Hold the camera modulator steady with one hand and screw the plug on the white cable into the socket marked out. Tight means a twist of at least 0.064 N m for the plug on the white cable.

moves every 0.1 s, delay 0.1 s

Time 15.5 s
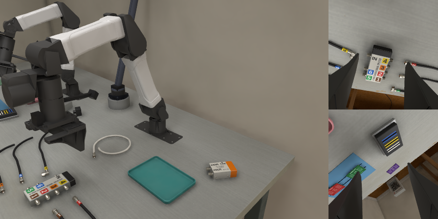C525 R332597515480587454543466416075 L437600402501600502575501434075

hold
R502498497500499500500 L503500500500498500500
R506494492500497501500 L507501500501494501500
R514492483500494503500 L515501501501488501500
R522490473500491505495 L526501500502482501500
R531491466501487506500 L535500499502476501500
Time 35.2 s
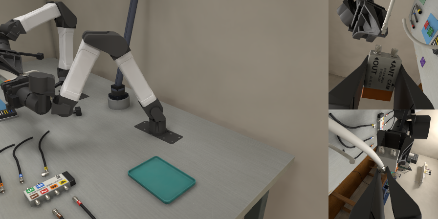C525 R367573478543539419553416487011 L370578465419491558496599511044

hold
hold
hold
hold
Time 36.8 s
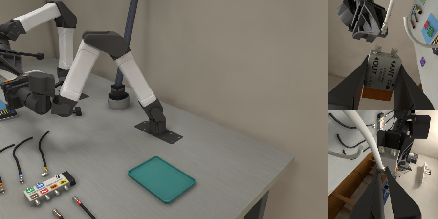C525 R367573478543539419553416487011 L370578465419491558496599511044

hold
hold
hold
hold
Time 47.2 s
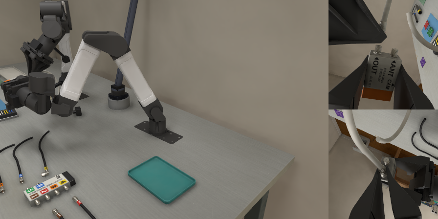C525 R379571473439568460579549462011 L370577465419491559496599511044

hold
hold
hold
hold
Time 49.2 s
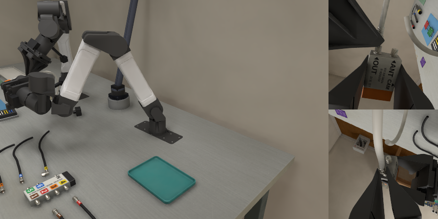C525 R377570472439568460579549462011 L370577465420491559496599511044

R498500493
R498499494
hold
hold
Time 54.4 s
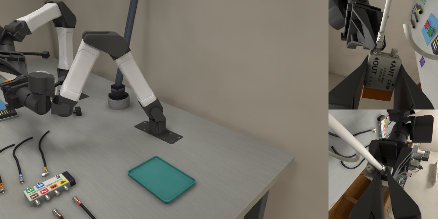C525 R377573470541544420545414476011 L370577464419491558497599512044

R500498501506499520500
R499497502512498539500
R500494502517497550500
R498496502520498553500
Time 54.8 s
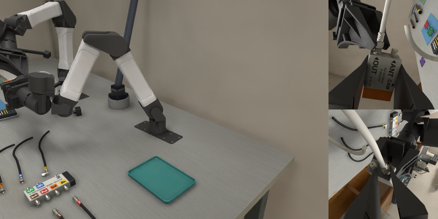C525 R376573470528559424565430470021 L370578464419491558497599511044

R498499502522500554500
R498498502522500554500
R500496502522499554500
R501494501520499551487
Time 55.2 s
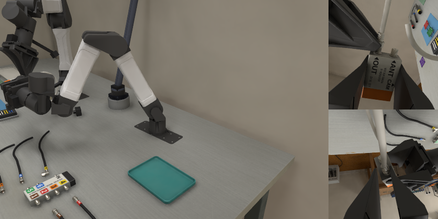C525 R376572471476580445592501461021 L370578465419491558497599511044

R502495500513499535500
hold
hold
R499497501499500499500
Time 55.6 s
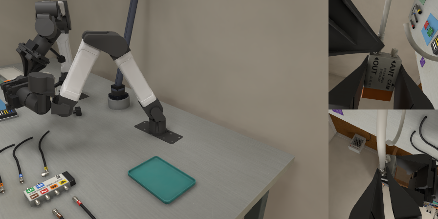C525 R376571471441570459581549466011 L370578465419491558496599511044

R498498501492500482497
R498499502484500461497
R499499501478501446497
R500500501477500444497
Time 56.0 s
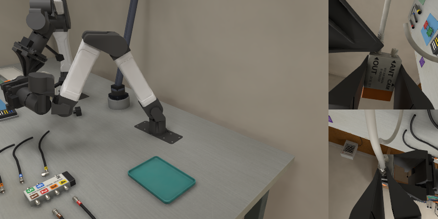C525 R376571471459577452589525463011 L370578465419491558497599511044

R502499500476500444497
R503498500475500443497
R503498498475500443500
R501496497475501444500
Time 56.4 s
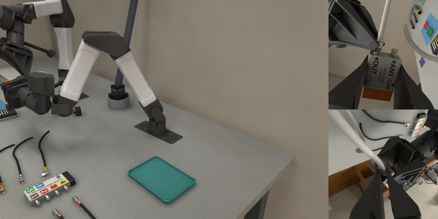C525 R376573470518568429577445467011 L370578465419491558497599511044

R500495498479501452500
R499495500483501463500
R498495499486501468500
R499497500487500471511
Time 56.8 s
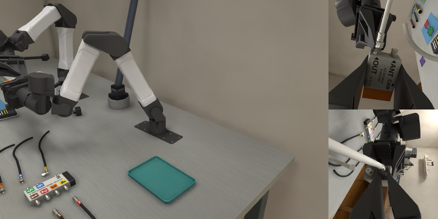C525 R377572469547523415525404488011 L370578464419491558497599511044

R500497501491500481500
hold
hold
R499503501502500502500
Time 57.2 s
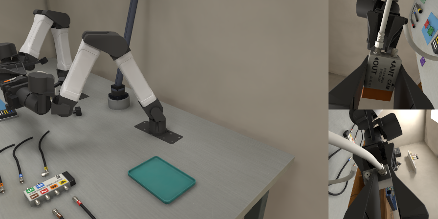C525 R377571469550499414499400501022 L370578464419491558497599511044

R499503498509501520500
R499499498516500541500
R498493501521499555500
R500495504523498559500
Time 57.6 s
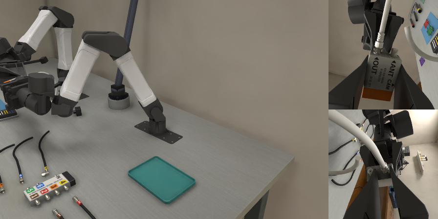C525 R376573469548522415522403488021 L370578464419491558497599511044

R501496505524498560500
R500495505524498559500
R498496504524499558500
R498497503523500558500
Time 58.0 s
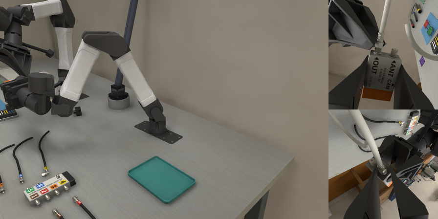C525 R376572470510572432583456465022 L370578464419491558497599511044

R499496502523500558500
R501494500521499555487
R502494500514498537500
hold
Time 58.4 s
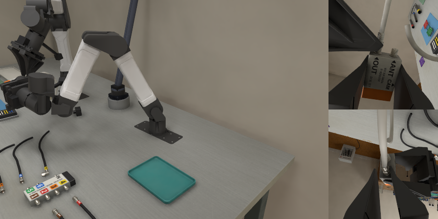C525 R376571470450575456586536464013 L370578464419491558497599511044

R499495500501500504496
R499496500498500499500
R497497501491500482500
R497498502483501461500
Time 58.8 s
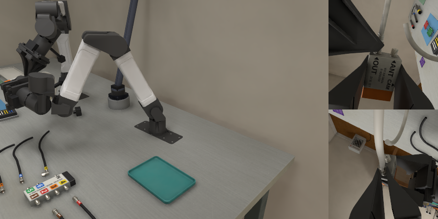C525 R376571471441570459581549467010 L370578465419491558497599511044

R499499501478501446500
R501499501477500444500
R502500500476500444500
R503499499475500443500
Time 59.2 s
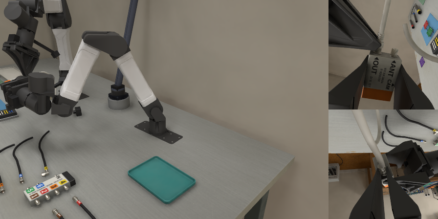C525 R376572471489580441591485462010 L370578465419491558497599511044

R503498497475501442500
R502496497475501443500
R501495498479501453500
R500495500484500465500
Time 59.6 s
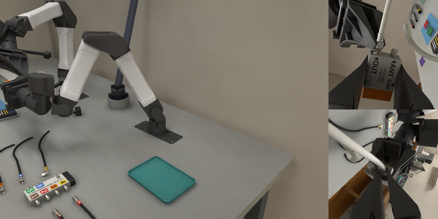C525 R377573470539544419549416478010 L370578464419491558497599511044

R499495501490500480500
hold
R500497501498499497500
hold
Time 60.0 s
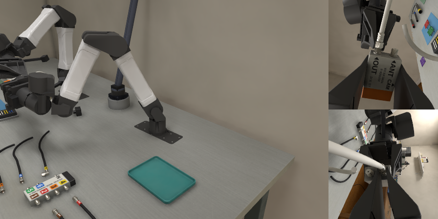C525 R377572470548518414520402490010 L370578464419491558496599511044

hold
R499498499494500488500
R499498499490500478500
R500498500492500481500
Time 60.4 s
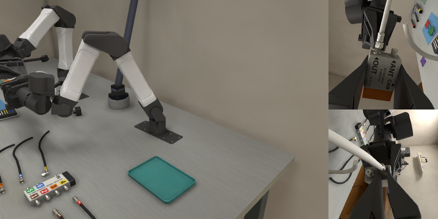C525 R377572469549513414514401493010 L370577464419490558496599511044

R500499501
hold
hold
R500501500500500499511
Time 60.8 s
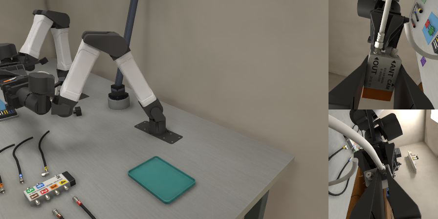C525 R377572470551499414498400500010 L370577464419490558496599511044

R499501499502500503500
R498501497508501521500
R499497497515501541500
R499494501520500555500
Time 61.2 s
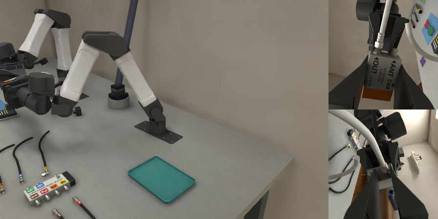C525 R377573469551508414507400494021 L370578464419491558496599511044

R500497504524499560500
R499498506524498560500
R498497506524498559500
R497497504524500558500
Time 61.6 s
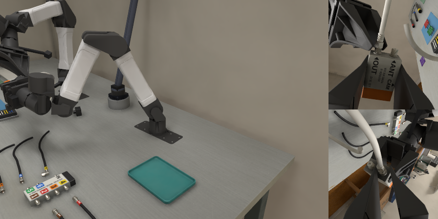C525 R377572470523563426572438469021 L370578464419491558496599511044

R497495503523500558500
R498495502523500558500
R500494501521499555487
R501495500514499537500
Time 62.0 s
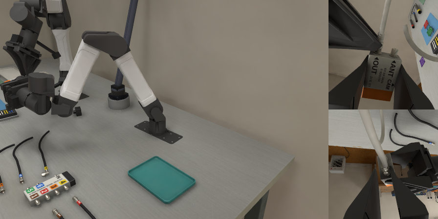C525 R376571471464579450591518462021 L370578465419491558497599511044

R502496500
hold
R499496501500500501497
R497497501498500495497
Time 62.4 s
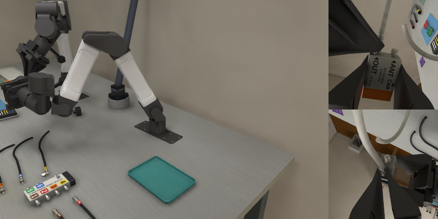C525 R376571471441570459581549467011 L370578465419491559496599511044

R498497501495500489497
R498497501492500484497
R497497502491500482497
R497497502492500482497
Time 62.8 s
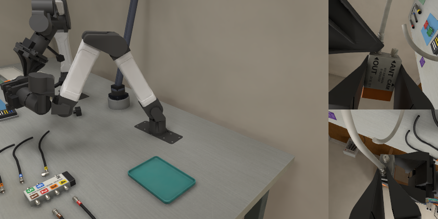C525 R376571471450574455586537465011 L370578465419491558496599511044

R497498502491500480500
R498499501486501468500
R499500501480501453500
R501500500477500445500
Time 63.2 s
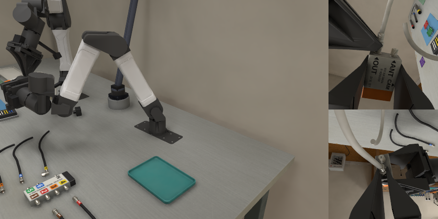C525 R376572471475580445592503462010 L370578465419491558496599511044

R502499500477500446500
R501498500482500458500
R500497500487500471500
R499497500490501479500
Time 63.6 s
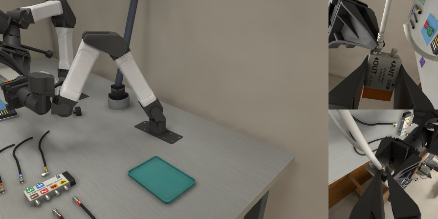C525 R377573470526561425569434471010 L370578465419491558497599511044

R500497500491501480500
R500496499491501480500
R500496499490501479500
R500496498489501476500
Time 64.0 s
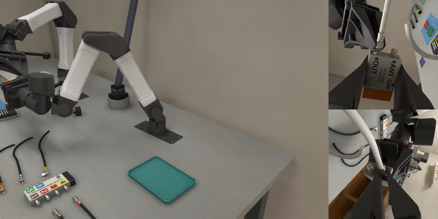C525 R377573470540543419548415479010 L370578465419491558497599511044

R500496498487501472500
R500497497486501470500
R500497499487500471511
R500498500492500481500
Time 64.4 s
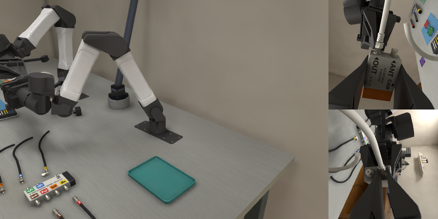C525 R377572469550514414514401493011 L370578464419491558497599511044

hold
R500501502
R499504501502500502500
R499503498509501520500
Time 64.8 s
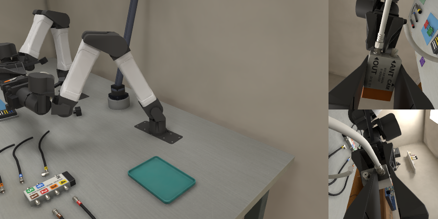C525 R377571469551499414499400501021 L370578464419491558497599511044

R500498498516501541500
R499492501521500555500
R499497505524498559500
R498499507524498559500
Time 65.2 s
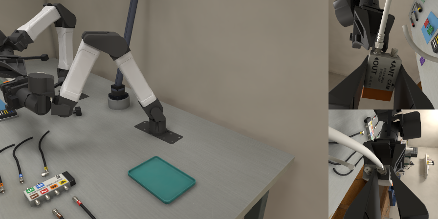C525 R377572468542537417541411481022 L370578464419491557497599511044

R498498506524499559500
R497497504524499559500
R497496503523500558500
R499495502523500558500
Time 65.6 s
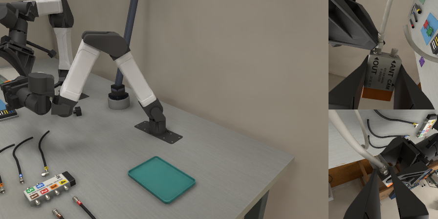C525 R376572470495578438589476463022 L370578464419491558497599511044

R501494500521499555486
R502495500514498537500
R503497500506498516500
R500496501501500504500
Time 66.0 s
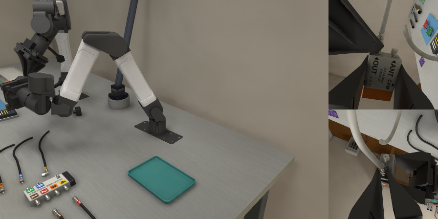C525 R376571471442570458582547466011 L370578465419491558497599511044

R499497500500500501500
R497497501498500495496
R498498501495500489504
R499498501493500484500
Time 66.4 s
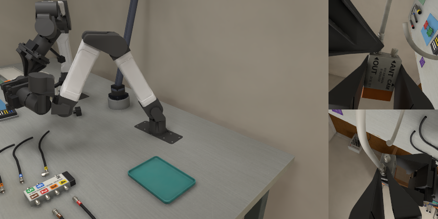C525 R376571471442570458582547466011 L370578465419491559496599511044

R499497501492500482500
R499497501492500482500
R499497501490500479500
R499499501486500467500
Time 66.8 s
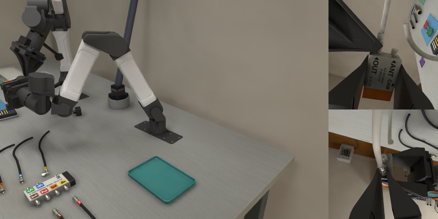C525 R376571471459578452590524463011 L370578465419491559496599511044

R500499501480500452500
R502500500477500445500
R503499500477500445500
R503497500482500458500
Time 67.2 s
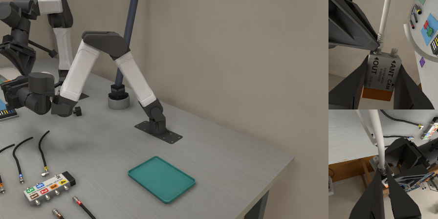C525 R376572470504575434586464464011 L370578465419491559496599511044

R502496500487500471500
R500495500489501478500
R501495499490501479500
R502495499490500480500
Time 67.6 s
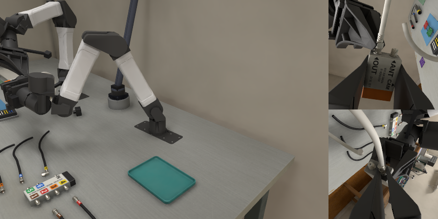C525 R376573470533552422559424474011 L370578465419491559497599511044

R502495499490500481500
R502494500493499487500
hold
hold
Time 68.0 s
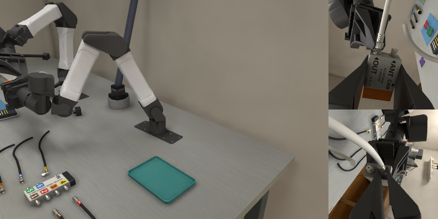C525 R377573470543536417540410481011 L370578465419491558497599511044

R501495500
R501495500497499498500
R501496499493500488500
R501496498489500477500
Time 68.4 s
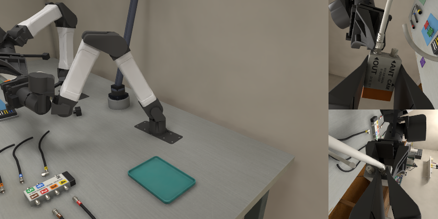C525 R377573470543535417539410482011 L370578465419491559496599511044

R501496497486500471500
R500497498487499471500
R500498500491499480500
R500499501496500491500
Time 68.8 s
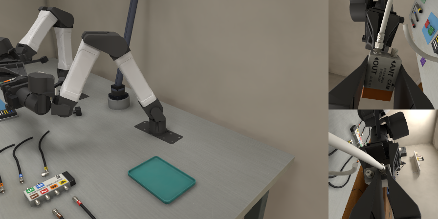C525 R377572469550506414505400496011 L370578464419491558496599511044

R500500501
hold
R499501501500500499511
hold
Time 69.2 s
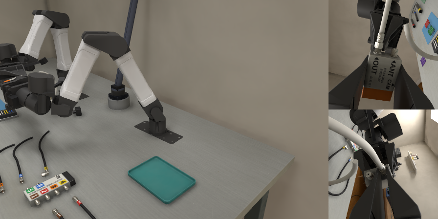C525 R377572469551499414498400500011 L370578464419491558496599511044

R500500500
hold
R499501500501501500500
R498501498506501515500
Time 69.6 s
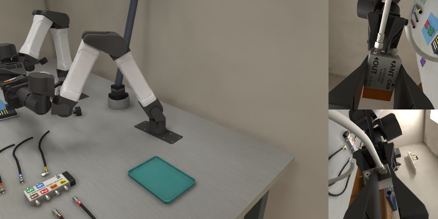C525 R377571469551499414498400500022 L370578464419491558496599511044

R498499497514501536500
R498494499519500553500
R499495503522499559500
R500497505524498560500
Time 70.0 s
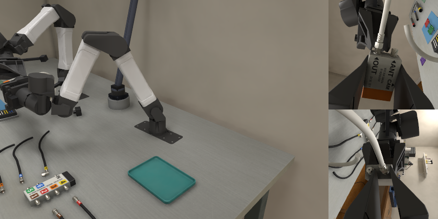C525 R376573468545532417535408483021 L370578464419491557496599511044

R500497506524499559500
R498496504523499559500
R497497504523500558500
R498496502523500558500
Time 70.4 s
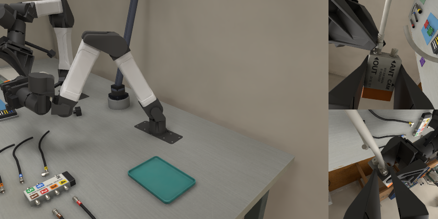C525 R376572470499576436588470463022 L370578464419491558497599511044

R500495501522500557487
R501494500516499543500
R501496501508499522500
R500496500502499507497
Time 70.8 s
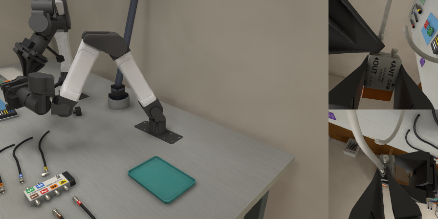C525 R376572471444571458582545465011 L370578465419491558496599511044

R500496500501500502500
R497498500495500488497
R497499501486500468497
R499500501479500450497
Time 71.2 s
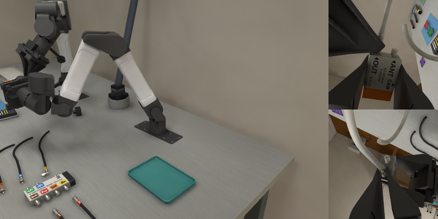C525 R376571471444571458582545466011 L370578465419491558497599511044

R501500500477500445497
R502500500476500444497
R503499500476500443497
R503498499475500442500
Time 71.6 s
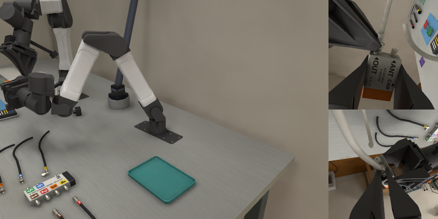C525 R376573470499577436588470463011 L370578465419491558497599511044

R502496498475500443500
R501495499478500450500
R500495499482500461500
R499496499485501468500
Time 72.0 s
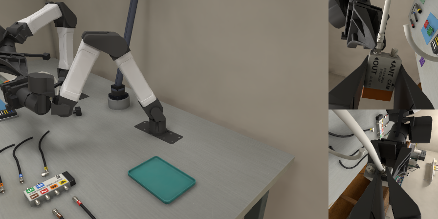C525 R377573470544535417539410482011 L370578464419491558497599511044

R499496499486500469511
R500497500490500477500
hold
R499499500504500512500
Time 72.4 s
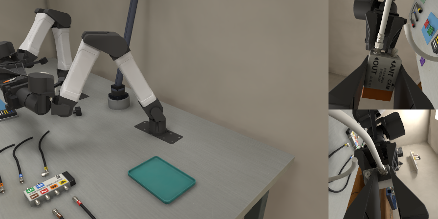C525 R377572469550501414500400499022 L370578464419491558497599511044

R499501498514501535500
R499496501520500552500
R499497504523499558500
R499498506524498559500
